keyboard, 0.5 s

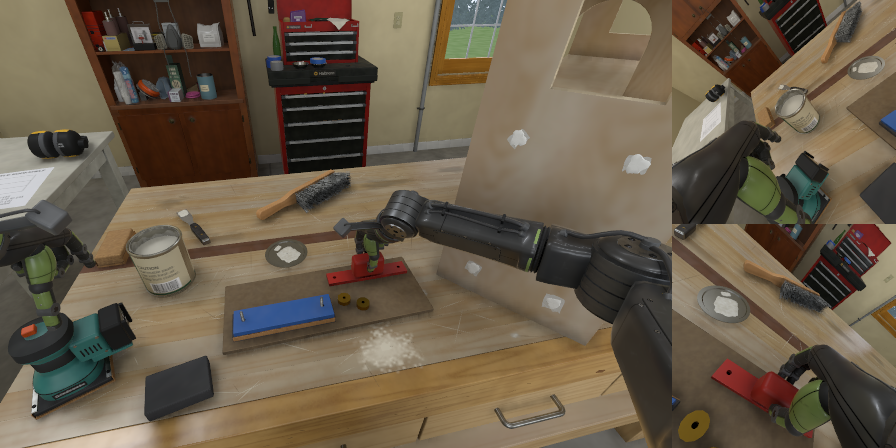R 72 499 542, -1 100 0, -24 0 97, 28, tips 15 26 124, 24 68 125, 6 68 125, -10 40 61, -21 40 55. L -380 351 321, 0 100 -1, 22 -1 -98, 71, tips 15 12 123, 15 -105 124, 6 -43 74, -10 -40 66, -21 -39 60. Base. Head -12 36. Camera 557, 0 59 81, 100 0 0

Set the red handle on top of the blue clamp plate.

R> a1 r13 s1 x15 ring 0 1 -4 little -1 0 -3
